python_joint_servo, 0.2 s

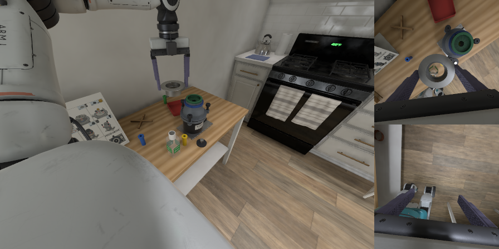R joints 139 52 -103 122 -52 97 -111, 313 -203 355, 0 0 -100, 0 -100 0, 128. L joints -22 129 21 83 126 -89 68, 443 455 338, 0 0 -100, 87 -50 0, 103. Torso joints 370. Base. Head 45 42. Camera 130 59 565, 53 52 -67, 71 -71 0
right.servo_j([2.420, 0.908, -1.799, 2.125, -0.899, 1.691, -1.943])
right.gripper.move(0.128)
left.servo_j([-0.386, 2.247, 0.369, 1.453, 2.196, -1.547, 1.182])
left.gripper.move(0.103)
torso.move(0.370)
base.move(0.000, 0.000, 0.000)
head.move(0.783, 0.732)

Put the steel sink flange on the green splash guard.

right.servo_j([2.421, 0.909, -1.798, 2.128, -0.898, 1.691, -1.942])
left.servo_j([-0.381, 2.246, 0.368, 1.456, 2.195, -1.548, 1.184])
left.gripper.move(0.093)
base.move(0.052, 0.000, -0.001)
